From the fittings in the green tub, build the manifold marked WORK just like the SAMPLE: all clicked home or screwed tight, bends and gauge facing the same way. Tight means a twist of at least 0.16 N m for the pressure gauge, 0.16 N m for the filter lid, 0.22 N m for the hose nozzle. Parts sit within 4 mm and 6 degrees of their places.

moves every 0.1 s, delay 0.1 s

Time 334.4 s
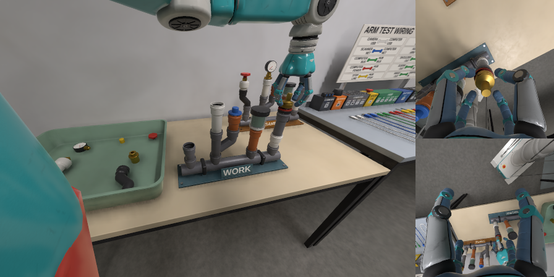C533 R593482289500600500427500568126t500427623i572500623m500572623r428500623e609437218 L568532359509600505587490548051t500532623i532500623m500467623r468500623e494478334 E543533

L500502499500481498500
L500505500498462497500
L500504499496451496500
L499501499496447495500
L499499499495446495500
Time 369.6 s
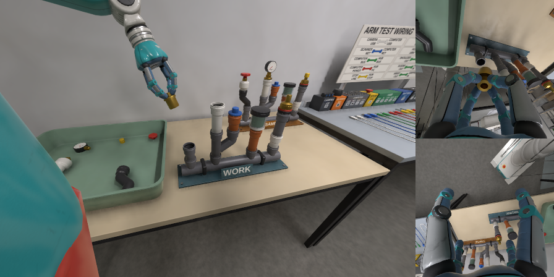C533 R593483289500600500427500568126t500427623i572500623m500572623r428500623e609437219 L478524355537591482528507596020t500516622i517500622m500482624r485500622e395464330 E543533

L548474489508510504500i470499479r528499481
L547479488509509508500i470499479r528499481
L545484487509509512500i470499479m501536471r528499481
L538490488509508514500i470498479m501536471r528498481
L530496491509506514500i470498479m501536471r528498481
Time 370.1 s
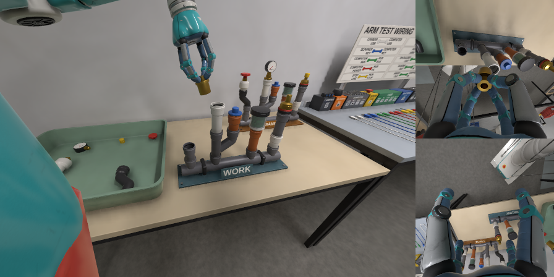C533 R593483289500600500427500568126t500427623i572500623m500572623r428500623e609437218 L503513349523597489545499589020t500516622i517500622m500482624r485500622e420477344 E543533

L519502493508505513500i470498479m501536471r528498481e543496509
L510505495506504511500i470498479m501536471r527498481e528492505
L504504497503502507500i470498479m501536471r527498481e515494502
L501501499i470498479m501536471r527498481e505494501
L499500499500500501500i470498479m501536471r527498481e501496500
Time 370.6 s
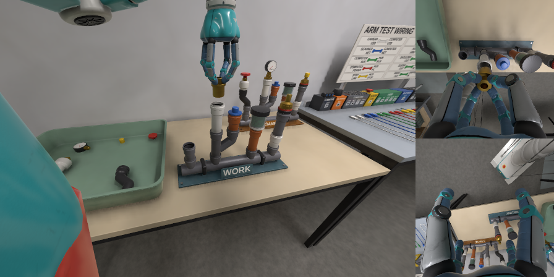C533 R593482289500600500427500568126t500427623i572500623m500572623r428500623e609437219 L512515346501600500553499585020t500516622i517500622m500482624r485500622e440475349 E543533

Lt500480488i470498479m501536470r527498481
Li470498479m501536470r527498481
Li470498479m501536470r527498481
L499498499i470498479m501536470r527498481
L499500499500500501500i470498479m501536470r527498482
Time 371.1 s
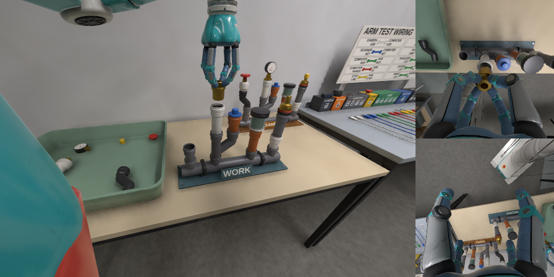C533 R593484289500600500427500568126t500427623i572500623m500572623r428500623e609438219 L512516346500600500553500585020t500516622i517500622m500482624r485500622e441475349 E543533

L500502499i470498479m501536470r527498482
L500503499500500502500i470498479m501536470r527498482
L499503499i470498479m501536470r527498482
L500503499500500502500i470498479m501536470r527497482
L500503499i470498479m501536470r527497482
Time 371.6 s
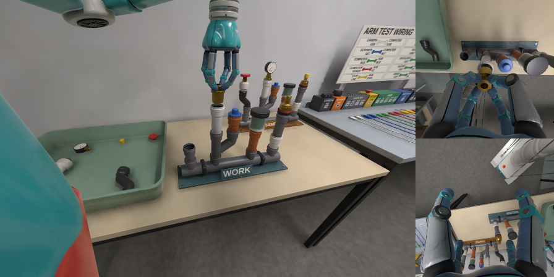C533 R593484289500600500427500568126t500427623i572500623m500572623r428500623e609438218 L512519346497600500553502585020t500516622i517500622m500482624r485500622e442476349 E543533

L500503499500500501500i470497479m501536470r527497482
L499503499i470497479m501536469r527497482
L499503499i470497479m501536469r527497482
L499503499i470497479m501536469r527497482
L499504499i470497479m501536469r527497482
